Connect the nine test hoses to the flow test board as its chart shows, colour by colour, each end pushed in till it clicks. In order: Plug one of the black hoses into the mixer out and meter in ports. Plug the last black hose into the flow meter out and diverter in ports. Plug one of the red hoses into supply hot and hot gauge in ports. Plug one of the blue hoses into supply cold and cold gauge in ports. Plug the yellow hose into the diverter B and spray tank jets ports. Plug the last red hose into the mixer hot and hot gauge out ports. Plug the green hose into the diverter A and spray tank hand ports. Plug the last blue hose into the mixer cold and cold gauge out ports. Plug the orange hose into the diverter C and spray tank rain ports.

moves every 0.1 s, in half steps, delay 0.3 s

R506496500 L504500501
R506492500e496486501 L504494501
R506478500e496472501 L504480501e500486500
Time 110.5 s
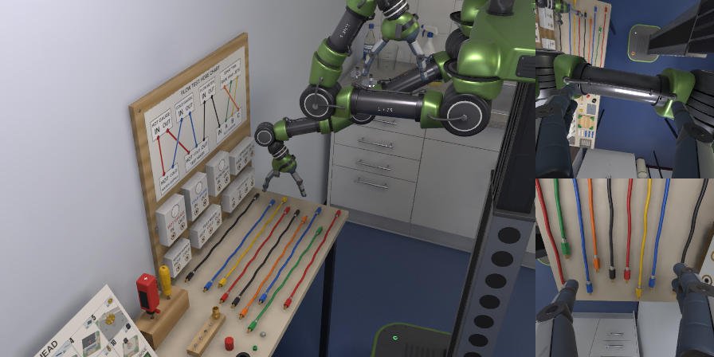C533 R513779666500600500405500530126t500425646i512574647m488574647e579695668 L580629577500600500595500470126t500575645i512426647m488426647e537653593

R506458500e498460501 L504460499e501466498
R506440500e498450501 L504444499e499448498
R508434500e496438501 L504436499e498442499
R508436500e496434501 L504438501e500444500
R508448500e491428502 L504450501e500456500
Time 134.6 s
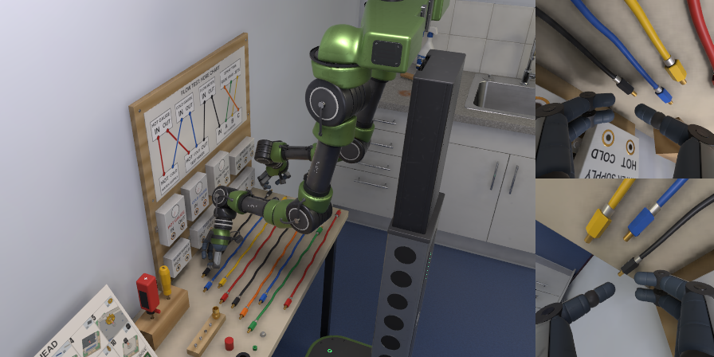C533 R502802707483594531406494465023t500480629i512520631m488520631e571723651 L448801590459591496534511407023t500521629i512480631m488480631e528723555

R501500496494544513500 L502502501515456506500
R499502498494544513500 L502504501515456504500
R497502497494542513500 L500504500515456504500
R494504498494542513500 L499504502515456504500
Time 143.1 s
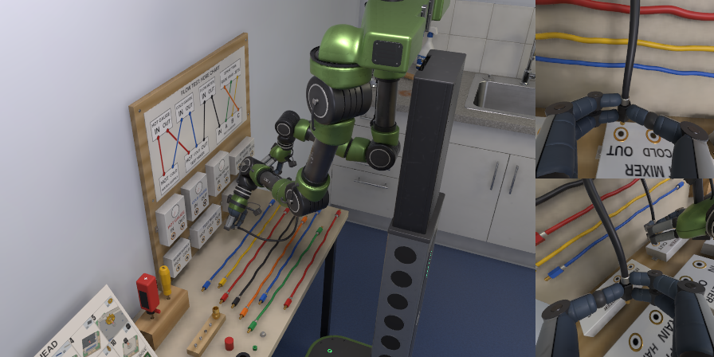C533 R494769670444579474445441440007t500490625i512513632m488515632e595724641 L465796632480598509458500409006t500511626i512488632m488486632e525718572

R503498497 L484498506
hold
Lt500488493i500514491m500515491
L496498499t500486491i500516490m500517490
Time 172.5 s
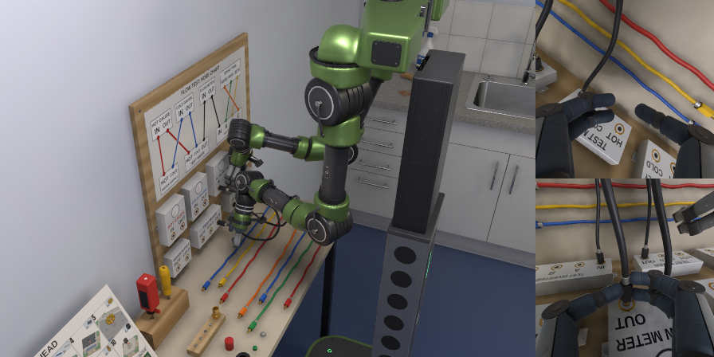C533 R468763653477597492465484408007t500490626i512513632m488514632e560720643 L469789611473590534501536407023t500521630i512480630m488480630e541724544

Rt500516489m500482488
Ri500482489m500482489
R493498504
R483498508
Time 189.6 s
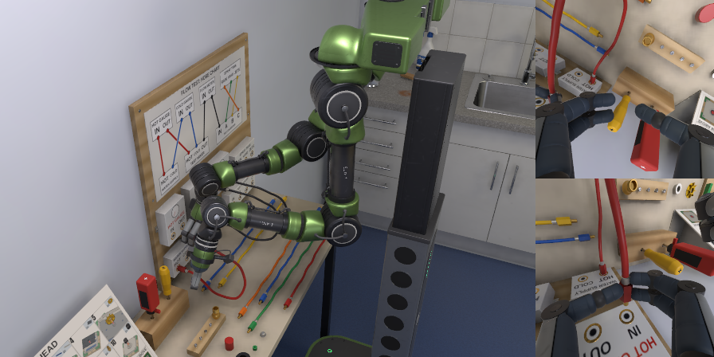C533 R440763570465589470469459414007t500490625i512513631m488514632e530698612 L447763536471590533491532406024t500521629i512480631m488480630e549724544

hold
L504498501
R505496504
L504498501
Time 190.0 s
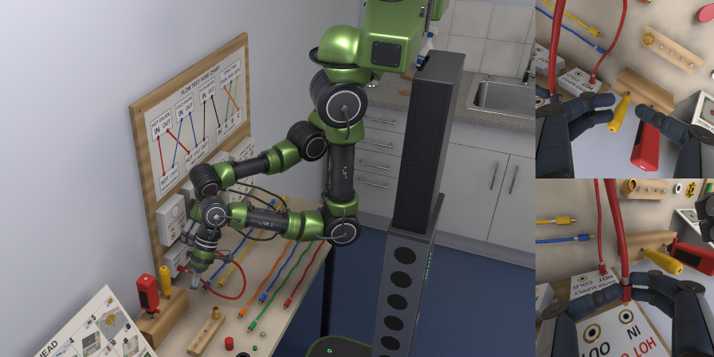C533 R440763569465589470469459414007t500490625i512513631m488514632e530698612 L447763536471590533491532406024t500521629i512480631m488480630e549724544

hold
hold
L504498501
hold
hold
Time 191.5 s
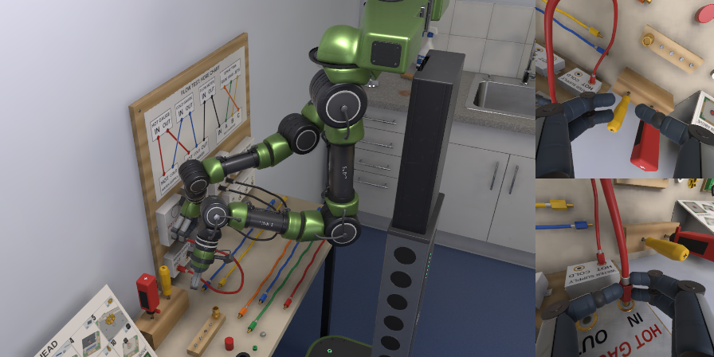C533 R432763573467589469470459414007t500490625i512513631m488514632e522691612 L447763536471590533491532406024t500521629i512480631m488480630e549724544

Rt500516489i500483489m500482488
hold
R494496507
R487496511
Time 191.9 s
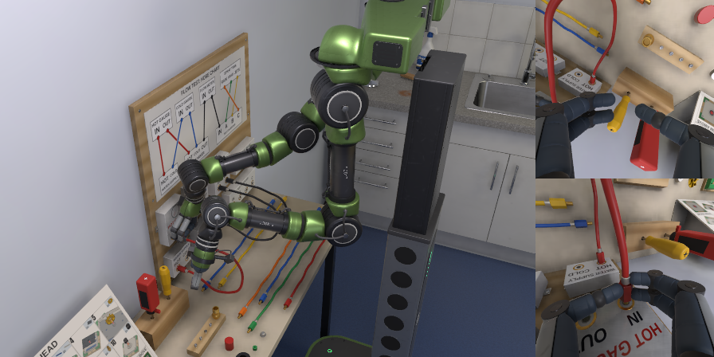C533 R432763573467589470470459414007t500490625i512513631m488514632e522690612 L447763536471590533491532406024t500521629i512480631m488480630e549724544

R477496514
R471496515
R471494515
hold
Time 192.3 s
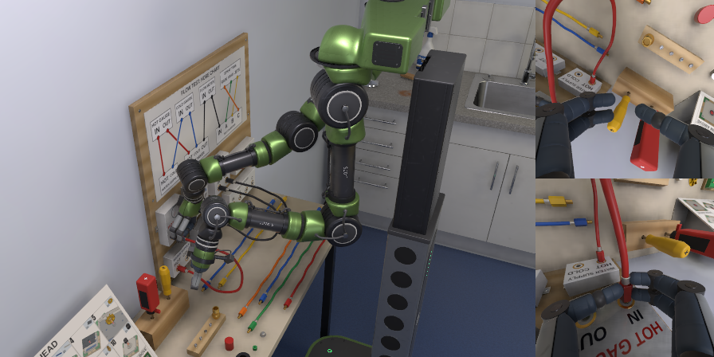C533 R431763574467589469470459414006t500490625i512513631m488514632e520688612 L447763536471590533491532406024t500521629i512480631m488480630e549724544

R490494507
R504496501
R511496499
R511496499
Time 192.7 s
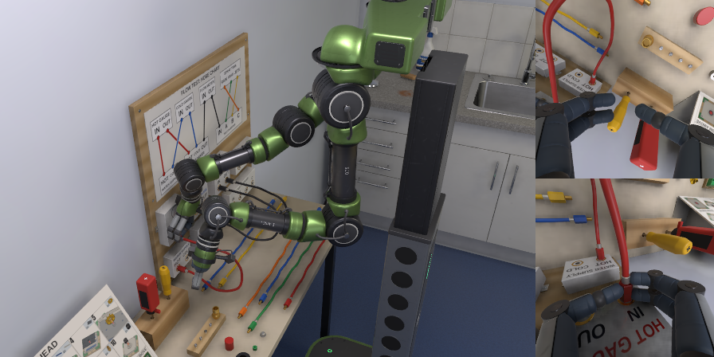C533 R430763574467589470470460414006t500490625i512513631m488514632e518685612 L448763536471590533491532406024t500521629i512480631m488480630e549724544

R511496499
hold
Rt500514491i500484490m500483489
hold
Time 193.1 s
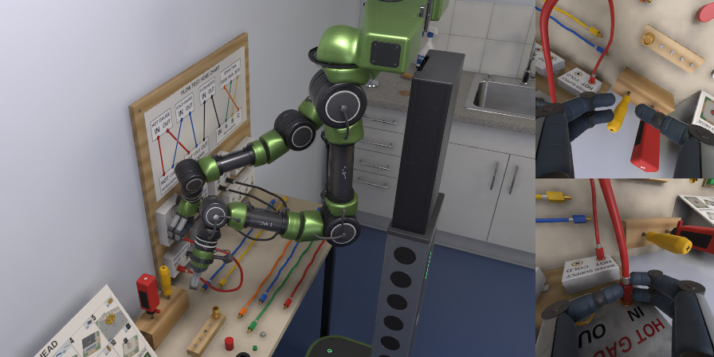C533 R430763574467589470470459414006t500490625i512513631m488514632e520688612 L446763536471590533491532406024t500521629i512480631m488480630e549724545

Rt500515490i500483489m500482488
R506498500t500510494i500488492m500488491
R504498501t500498501i500499497m500498496
Rt500490504i500506499m500505498
R504496501t500488504i500507499m500506499
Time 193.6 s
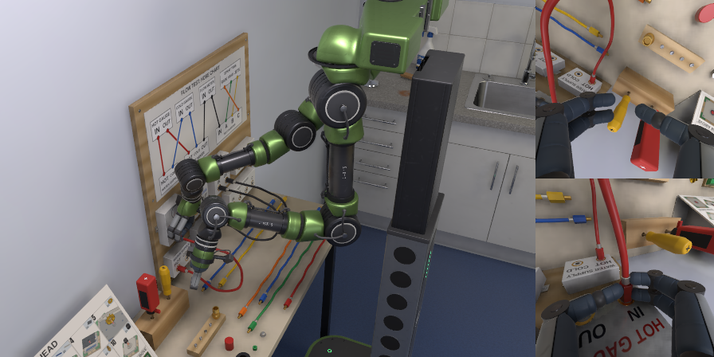C533 R430763574467589470470459414006t500490625i512513631m488514632e520688612 L447763536471590533491532406024t500521629i512480631m488480630e549724545

R505492504t500488504i500507500m500507500
R509486507t500494502i500504501m500504501
R520474512t500499500i500501500m500501500 L504500499
R532464520499502502500 L514502496498496499500
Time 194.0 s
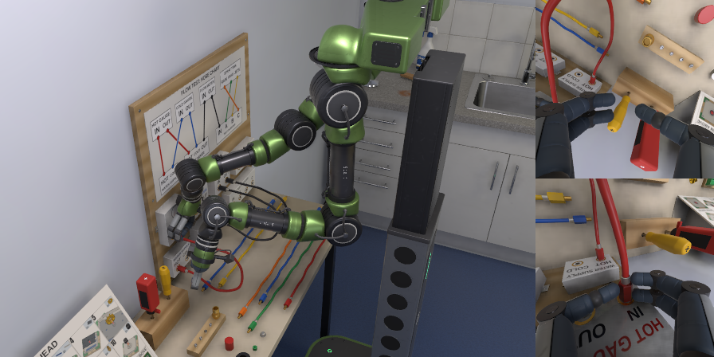C533 R430763574467589470470459414020t500481629i512518630m488518630e520688612 L447763536471590533491532406024t500521629i512480631m488480630e549724544

R549462539499508504500t500502500 L535510485495488496500
R562466559496516507500 L559522475490480493500
R573476585495522509500 L582538467485474487500
R577484601495528511500 L596552463484470483500
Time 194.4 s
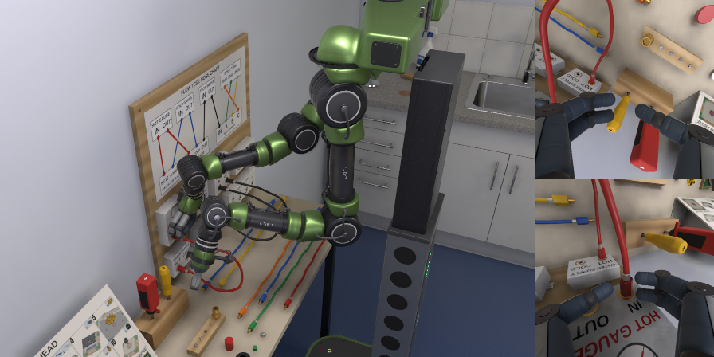C533 R433759576466589470469459414026t500478629i512520630m488520630e526696615 L448764535471590532492532405024t500521629i512480631m488480630e551724545

R580490612494530513500 L599562468485470479500
R580490614494532515500 L596568476486470475500
R582488615494532515500 L591572487488474476500
R582486613496532515500 L590574497491476474500
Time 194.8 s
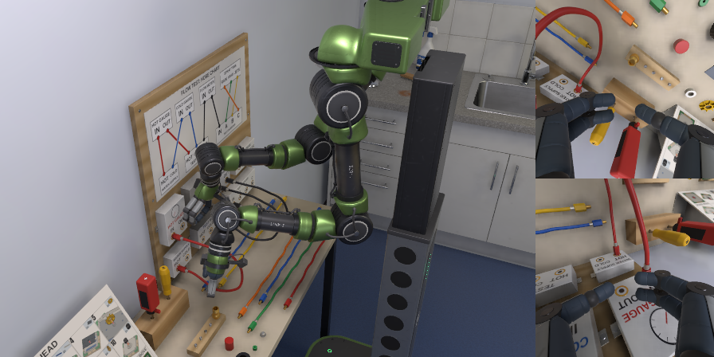C533 R444754590458586472461455420024t500479630i512520630m488520630e542711626 L461770530474594521509524403024t500521629i512480631m488480630e560723546

R585484612496532515500 L587572508493478475500
R585484612496532513500 L584568518495480476500
R585484612496534513500 L582564527496480478500
R585486612497536512500 L579562535497480480500
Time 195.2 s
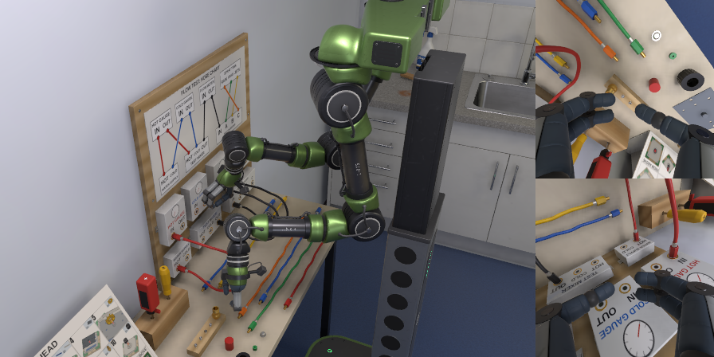C533 R457752609446581478452449429024t500479630i512520630m488520630e561720636 L476783527485598512526516405024t500521629i512480631m488480630e566721546

R583492611497538510500 L573556544498480485500
R581496610496540507500 L569550551499480487500
R577506609497542503500 L562542559500478492500
R576518607498544501500 L557534564501476496500
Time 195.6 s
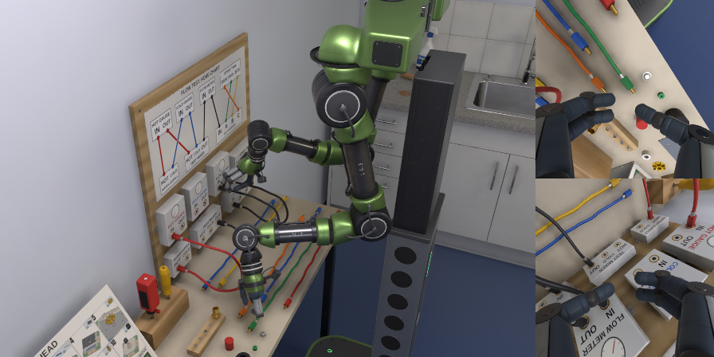C533 R471750627436576488443443441024t500479630i512520630m488520630e578724642 L490794531496600508539510408024t500521629i512480631m488480630e570720543

R568532605497546497500 L545522569501476502500
R561544599496548493500 L534514570501476504500
R550558593497548489500 L519504572502474509500
R544570587496546484500 L504500574503474511500
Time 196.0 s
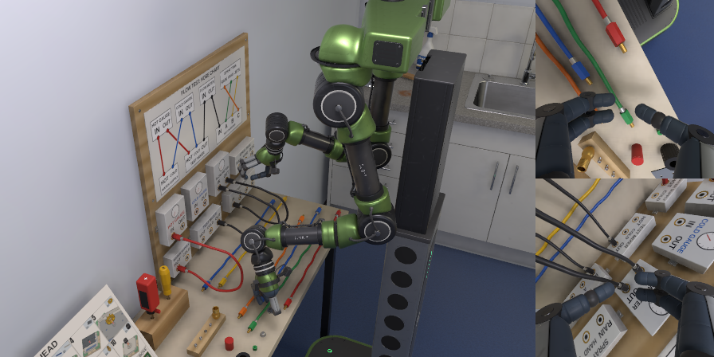C533 R483751646434575502432440458024t500479630i512520630m488520630e592724644 L500801541499600508551507414024t500521629i512480631m488480630e573719537

R535580583497544482500 L489496574502472513500
R530588577495544480500 L474494576504472516500
R525594572495544480500 L460494576503470518500
R522598569494544477500 L445498576501470517500
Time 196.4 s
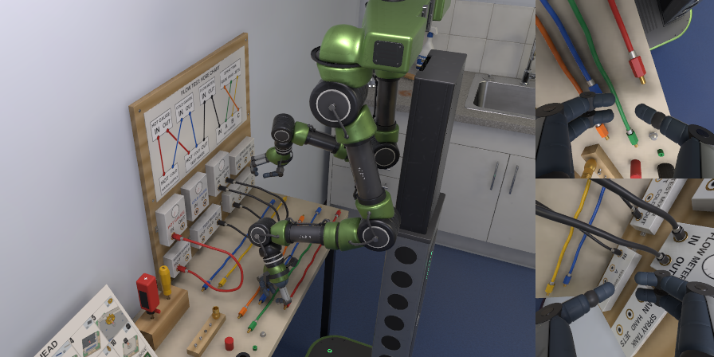C533 R492761662441579517419444479024t500479630i512520630m488520630e595724643 L503802553492599507562510422024t500521629i512480631m488480630e571719530

R521600566494542477500 L425502572499470516500
R518596561494540477500 L407506569499470516500
R516590554495538480500 L391510560498470516500
R513582548495534480500 L380510549496470515500
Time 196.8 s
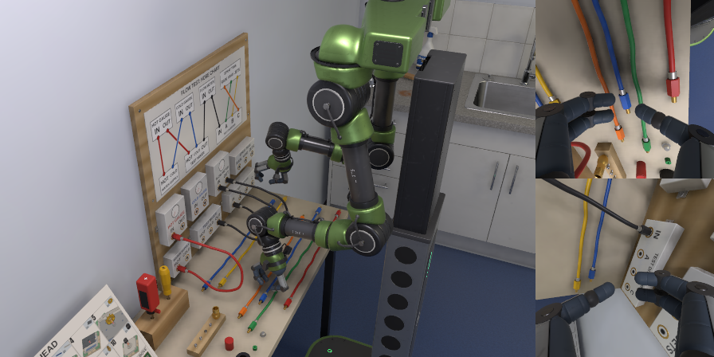C533 R496777675457586527411454503024t500479630i512520630m488520630e588724644 L496802566482598505573517434024t500521629i512480631m488480630e561721531

R513572541497530482500 L374510535494474515500
R511562534498528485500 L371506523492476512500
R510552530499524489500 L371504509490478512500
R507544525498520491500 L377500500491480510500
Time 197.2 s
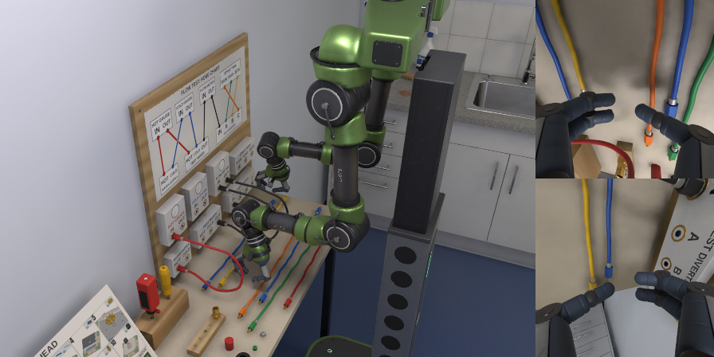C533 R499793684474591532409466523024t500479630i512520630m488520630e579724647 L477803576472596499582523447024t500521629i512480631m488480630e546724541

R507534519498516491500 L400500494491486508500
R505522512500512494500 L427498492495490505500
R505512505 L460498495
hold
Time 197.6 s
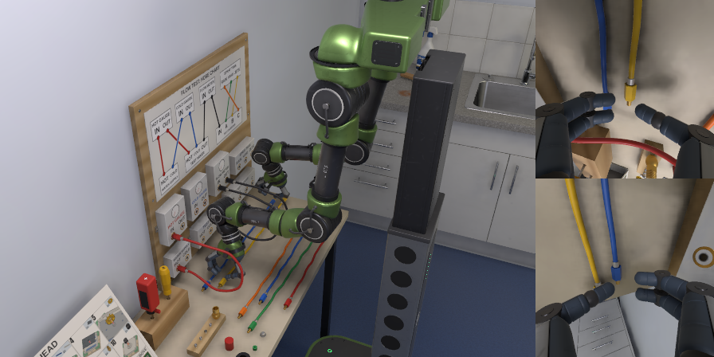C533 R501802689485593534411472536024t500479630i512520630m488520630e572723650 L455804577467594490587525457024t500521629i512480631m488480630e529723551

hold
L502498499
hold
hold
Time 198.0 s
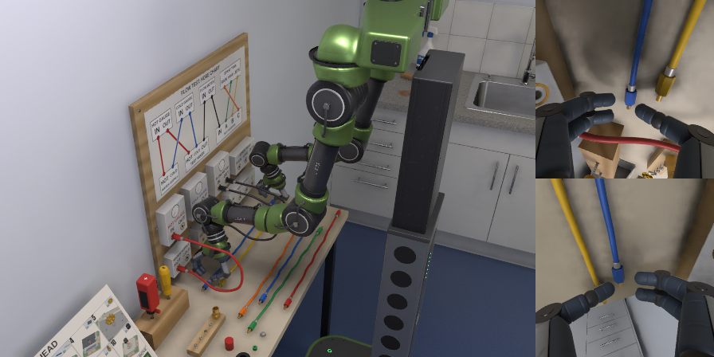C533 R501804690488593534412474540024t500479630i512520630m488520630e570723650 L448804577466593487588526459024t500521629i512480631m488480630e525722552

hold
hold
R499500498 L501500498
hold
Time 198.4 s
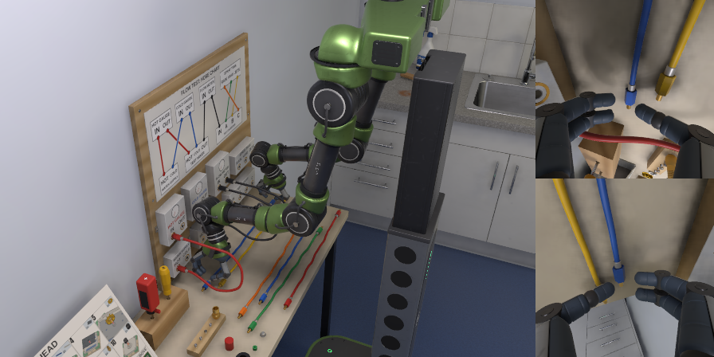C533 R501804690488593534412474540024t500479630i512520630m488520630e570723650 L448804576466593487587526459024t500521629i512480631m488480630e525722552

hold
hold
hold
R502510501497500495500 L502510499497498495500
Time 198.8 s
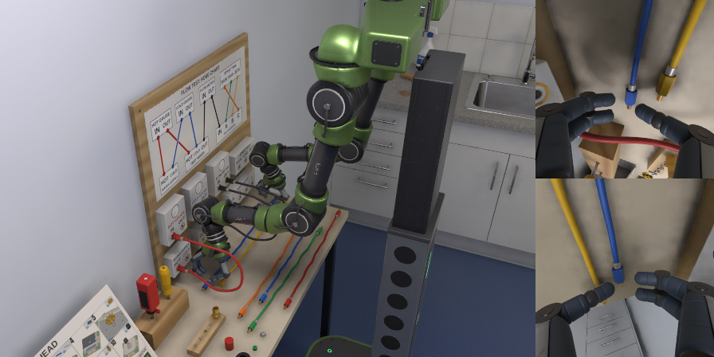C533 R501805690488593534412474540024t500479630i512520630m488520630e570723650 L448805576466593487587526459024t500521629i512480631m488480630e525722552

R502524501495500490500 L502522499495498490500
R502538499493500488500 L501536498493496488500
R502542499495500488500 L500542500495496488500
R502534499496500493500 L500536500
R502524499 L502524499499500496500
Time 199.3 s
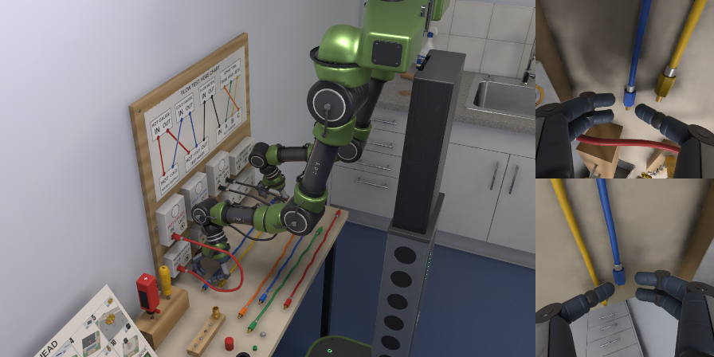C533 R501807690491594533411478540024t500479630i512520630m488520630e566722652 L448807576469594485589522459024t500521629i512480631m488480630e521721554

hold
hold
hold
Rt500498501 L500502500
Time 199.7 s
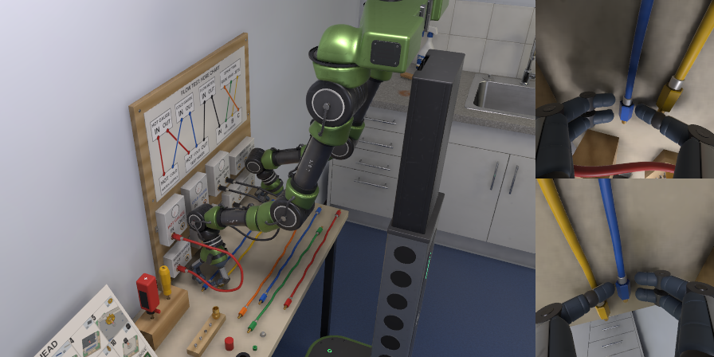C533 R501812690495595531410483541023t500480629i512520630m488520630e562720653 L448812576474595483590517460023t500520629i512480631m488480630e517720557

Rt500497501 Lt500503502
Rt500497502
Rt500503501i500495500m500495500 Lt500497501i500505500m500505500
R502506499 L500504500
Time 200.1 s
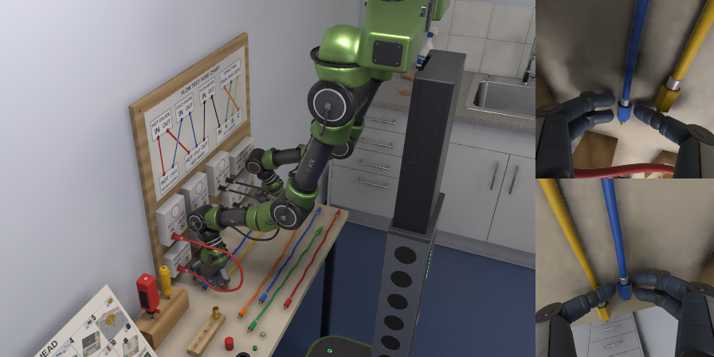C533 R501813690495595530410483541022t500481628i512520630m488520630e562720653 L448813576474595483590517460022t500519628i512480631m488480630e516720557

L500506500t500496501i500505500
R500510500t500503501i500495500m500495500 L500508500t500496501i500505500m500505500
Rt500503501i500495500m500495500 L500510500t500497501i500505500m500505500
R499510502t500503502m500500501 Lt500502501i500502500m500500501
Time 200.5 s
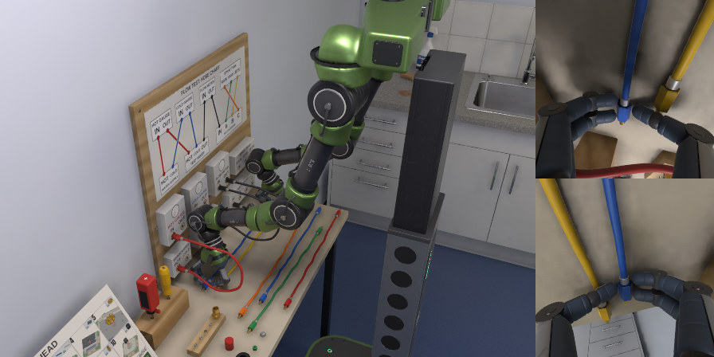C533 R502813690496595530410483541015t500484628i512516630m488516630e562720654 L448813576474595483590517460014t500516628i512485631m488484630e516720557

Rt500501500i500498499m500497498 Lt500495498i500505497m500506497
Rt500509495i500491495m500490495 Lt500487492i500511493m500512493
R499506502t500516489i500485491m500484491 L500504500t500482487i500515490m500516489
R500498500501500502500t500518488i500484491m500482490 L502496501i500516491m500516491
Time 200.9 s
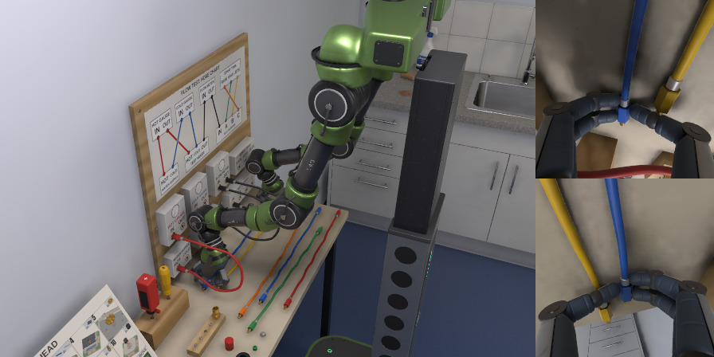C533 R502813690495595530410483541011t500487628i512514631m488515631e561720654 L448813576474595483590517460011t500514627i512487631m488485631e516720557

R502482501503500505500 L504482501501498504500t500484489m500516491
R502460501505500510500t500516489 L505466504504498509500t500485491
R509436507507500512500t500513491m500484490 L511452513506500514500t500489494i500513492m500514492
R515418515506500514500t500510494i500487493m500487492 L518448524506500514500t500491496i500512493m500512493
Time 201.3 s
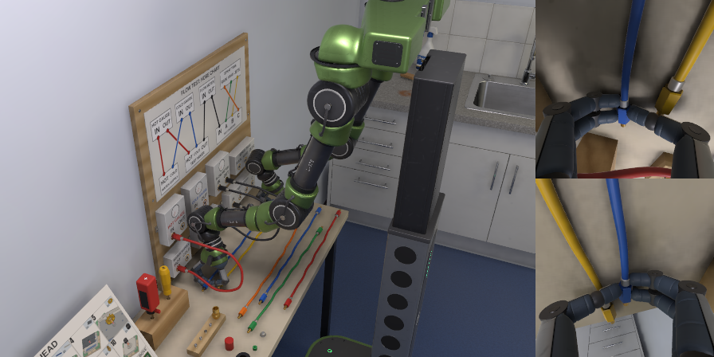C533 R501813690494595531410482540007t500490625i512513630m488514631e563721653 L448813576474595483590518460007t500510624i512487630m488486631e517720557

R521418521506498514500 L521442529504502514500
R523428521507498512500t500512493i500486492m500485491 L516432525503504511500
R534440504510496509500t500514491i500484490m500484490 L509426519501510511500
R548448476514492510500t500515490m500483489 L505430510499520510500
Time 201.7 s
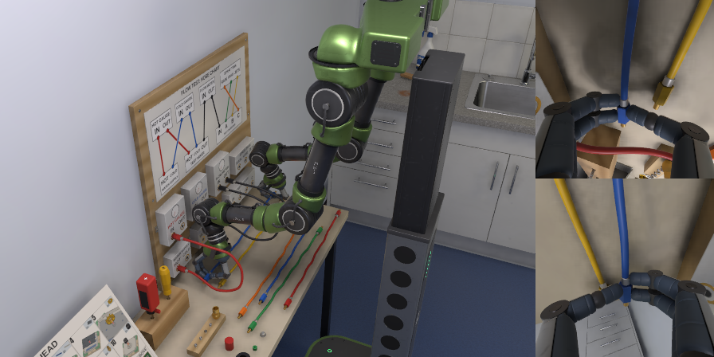C533 R503801692487593534412474539007t500490625i512513631m488514631e572723650 L450805579467593486588526461007t500511625i512487631m488486631e525722553

R568452445516486511500t500512493i500486492m500485491 L506438508497528512500t500488494i500513492m500513492
R579452419515482515500m500486492 L509446507494536513500t500487492i500515491m500515491
R583450405512478516500t500513492i500485491m500484491 L510452509492542512500t500490495i500512493m500513493
R581454400508476517500t500515490i500483489m500483489 L511456512490546512500m500512493
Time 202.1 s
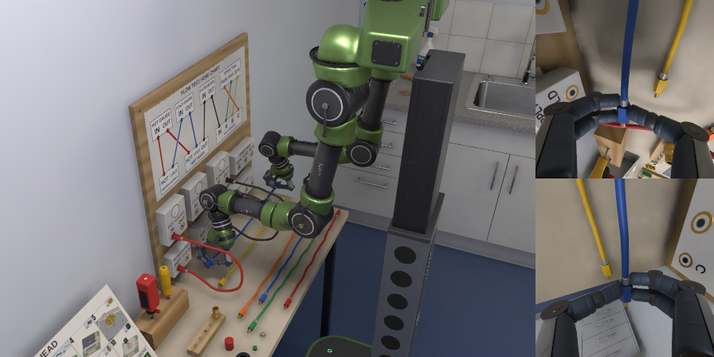C533 R509792690480590539412466534007t500490625i512513631m488514631e586724645 L451793582460591490582531453007t500510625i512487631m488486631e531724550

R574458402501472517500 L511460513489546509500
R565464404498470516500i500483490 L508464515486546506500
R559466409492468514500 L508470515485546502500
R554468412490466512500 L508474517482546499500
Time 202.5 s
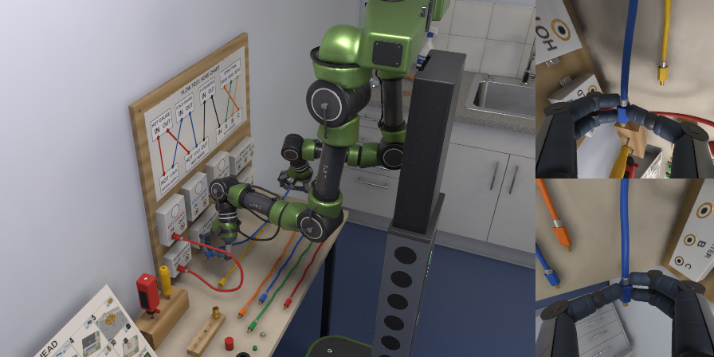C533 R522784674467585540412456520007t500490625i512513631m488513631e610722640 L452785584452588497566533432007t500510625i512487631m488486631e537724547

R549470416489466509500 L508478515480546496500
R543470421490464507500 L507484512479544494500
R539470428488464505500 L505490510477542491500
R534470433488464505500 L504494509476540491500
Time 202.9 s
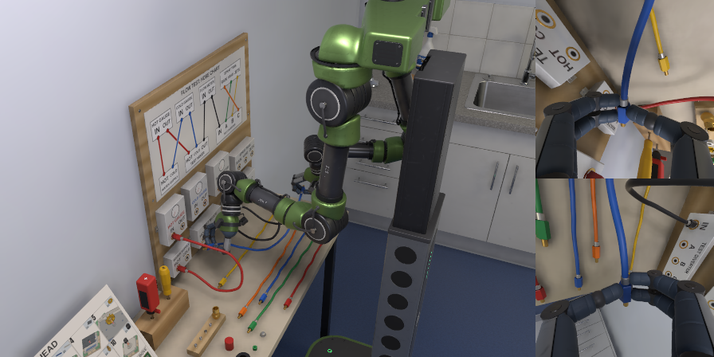C533 R531778659454584529413451505006t500490625i512513631m488513631e627716645 L453781587452588501545526414007t500510625i512487631m488486631e538724546

R526468439491466504500 L502500509474540488500
R518468445493466502500t500512493i500486491m500485491 L500504506475538487500
R508466450495466503500t500510495i500488493m500487493 L499508504473538486500
R496464455496468501500 L496512501471536485500
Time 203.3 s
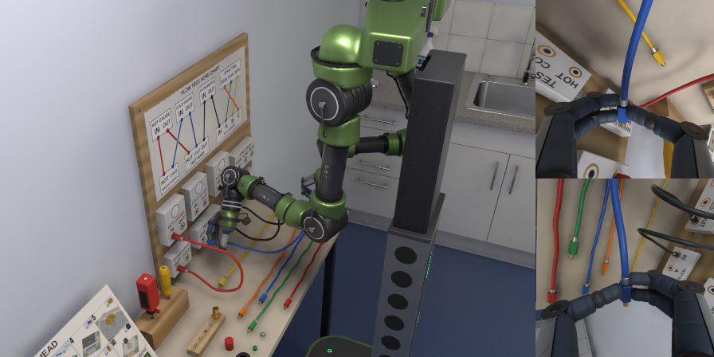C533 R537773647447584514415448491006t500490625i512513631m488513631e636711653 L454780589457590500524511403007t500510625i512487631m488486631e537724548

R483464458498468501500 L494516498471536485500
R467464462499468504500 L491518493471534485500
R450464465501470504500 L489522488471534485500
R429464471502472507500 L484528485470536487500
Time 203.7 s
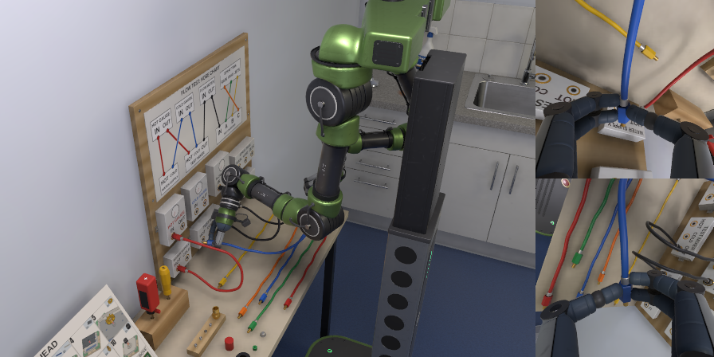C533 R536767639445583502419447476007t500489626i512513631m488513631e635710659 L454781589464593493502494400007t500510625i512487631m488486631e535724550

R410464479502474507500 L482532484470536487500
R391466488504476507500 L480536482472534490500
R379466501504478507500 L480536482477532491500
R371468513504482507500 L480536482483530495500
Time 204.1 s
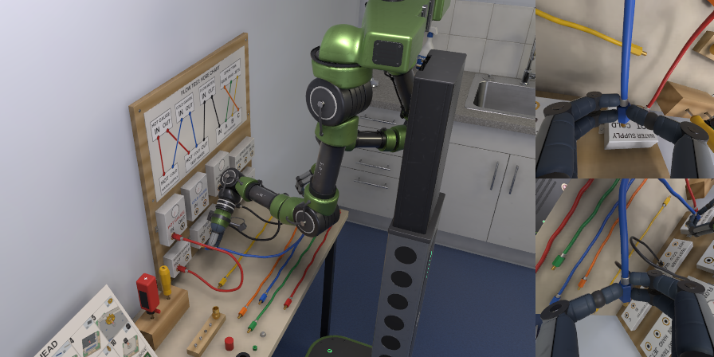C533 R526762634443582493426444463007t500489626i512513631m488513631e627715656 L451786587469594484481478404007t500510625i512487631m488486631e532723553

R374468526504486507500 L484534483487526496500
R379468536504490507500 L488532484490524499500
R398472537502492507500t500512494i500487492m500486492 L493526488492518500500
R425478530503494505500t500513492i500485491m500485491 L496520491496514501500
